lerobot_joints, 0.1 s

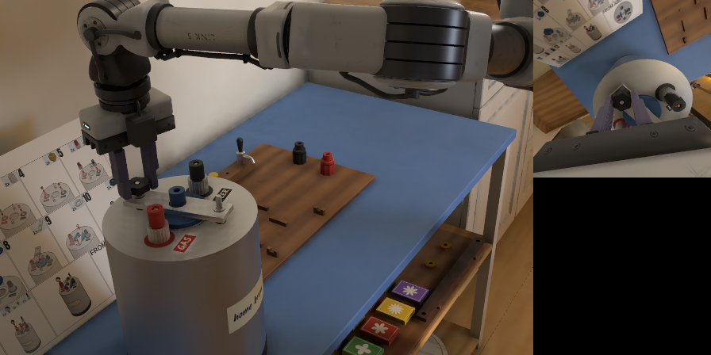R joints -77 109 96 82 70 87 -155, 716 336 298, 1 0 -100, -47 -88 -1, 30. Torso joints 631. Base. Camera 215 1001 776, 36 -78 -51, -92 -39 -5
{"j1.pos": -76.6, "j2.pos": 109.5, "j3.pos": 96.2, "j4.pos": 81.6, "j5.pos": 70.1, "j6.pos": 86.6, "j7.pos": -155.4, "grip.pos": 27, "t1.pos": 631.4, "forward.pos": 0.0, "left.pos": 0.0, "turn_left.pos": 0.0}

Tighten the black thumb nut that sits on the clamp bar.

{"j1.pos": -76.7, "j2.pos": 108.8, "j3.pos": 95.3, "j4.pos": 81.5, "j5.pos": 70.9, "j6.pos": 87.3, "j7.pos": -149.2, "grip.pos": 1, "t1.pos": 631.1, "forward.pos": -0.2, "left.pos": 0.1, "turn_left.pos": 0.0}
